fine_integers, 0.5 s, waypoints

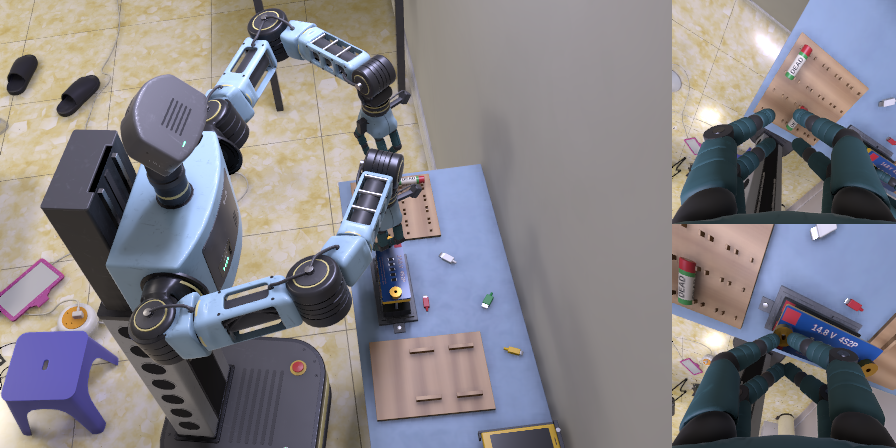R 404 108 111, -6 -5 -100, 60 -80 0, 7, tips 18 -12 130, 19 11 130, -19 5 128, -19 -5 128. L 385 324 151, 0 -1 -100, 70 -71 1, 17, tips 19 17 131, 19 -17 131, -19 -17 130, -19 17 131. Base. Camera 531 -813 1411, -14 59 -80, 99 11 -9
40394,10769,11142,29563,9793,-1119,671,1793,-1181,13014,1857,1110,13017,-1857,531,12833,-1857,-536,12827,38513,32371,15098,29019,11838,-12,1749,1853,1688,13086,1857,-1680,13067,-1857,-1713,13039,-1857,1699,13053,0,0,0

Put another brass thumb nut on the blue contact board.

40526,12954,10966,29647,-11204,-1117,31,1818,124,12417,1857,-983,11921,-1857,-1049,11951,-1857,1044,11945,38559,32366,15082,29023,11840,-20,1733,1853,1694,13083,1857,-1739,13069,-1857,-1689,13031,-1857,1629,13044,-5,10,-2
